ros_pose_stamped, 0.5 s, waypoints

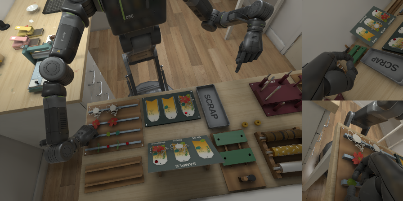R 456 -391 6, -4 2 -100, -86 51 4, 5, tips 17 32 106, 18 60 108, 6 43 69, -10 41 61, -22 40 55. L 392 383 162, 23 -16 -96, -80 54 -28, 0, tips 33 -78 94, 29 -110 122, 6 -40 64, -10 -38 59, -22 -38 55. Base. Camera 786 -104 747, -50 6 -86, 28 96 -9
right_pose: {position: {x: 0.4563, y: -0.3906, z: 0.0060}, orientation: {x: 0.494, y: -0.869, z: -0.016, w: 0.011}}
right_gripper: {position: 0.0045}
right_thumb: {thumb_x: 0.0175, thumb_y: 0.0320, thumb_z: 0.1058}
right_index: {index_x: 0.0183, index_y: 0.0598, index_z: 0.1075}
right_middle: {middle_x: 0.0063, middle_y: 0.0433, middle_z: 0.0687}
right_ring: {ring_x: -0.0095, ring_y: 0.0409, ring_z: 0.0612}
right_little: {little_x: -0.0216, little_y: 0.0397, little_z: 0.0553}
left_pose: {position: {x: 0.3916, y: 0.3834, z: 0.1624}, orientation: {x: -0.464, y: 0.875, z: -0.124, w: 0.064}}
left_gripper: {position: 0.0000}
left_thumb: {thumb_x: 0.0329, thumb_y: -0.0776, thumb_z: 0.0941}
left_index: {index_x: 0.0290, index_y: -0.1098, index_z: 0.1215}
left_middle: {middle_x: 0.0057, middle_y: -0.0399, middle_z: 0.0641}
left_ring: {ring_x: -0.0098, ring_y: -0.0381, ring_z: 0.0589}
left_little: {little_x: -0.0219, little_y: -0.0376, little_z: 0.0548}
base: {forward: 0.0000, left: 0.0000, turn_left: 0.000}

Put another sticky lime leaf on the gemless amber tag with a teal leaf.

right_pose: {position: {x: 0.4546, y: -0.3814, z: 0.0247}, orientation: {x: 0.472, y: -0.881, z: -0.019, w: 0.013}}
right_gripper: {position: 0.0019}
right_thumb: {thumb_x: 0.0175, thumb_y: 0.0338, thumb_z: 0.1053}
right_index: {index_x: 0.0188, index_y: 0.0575, index_z: 0.1063}
right_middle: {middle_x: 0.0062, middle_y: 0.0433, middle_z: 0.0694}
right_ring: {ring_x: -0.0105, ring_y: 0.0409, ring_z: 0.0602}
right_little: {little_x: -0.0210, little_y: 0.0395, little_z: 0.0559}
left_pose: {position: {x: 0.3919, y: 0.3831, z: 0.1624}, orientation: {x: -0.464, y: 0.875, z: -0.124, w: 0.064}}
left_index: {index_x: 0.0292, index_y: -0.1094, index_z: 0.1212}
left_middle: {middle_x: 0.0058, middle_y: -0.0399, middle_z: 0.0644}
left_little: {little_x: -0.0217, little_y: -0.0377, little_z: 0.0549}
base: {forward: 0.0001, left: 0.0000, turn_left: 0.000}
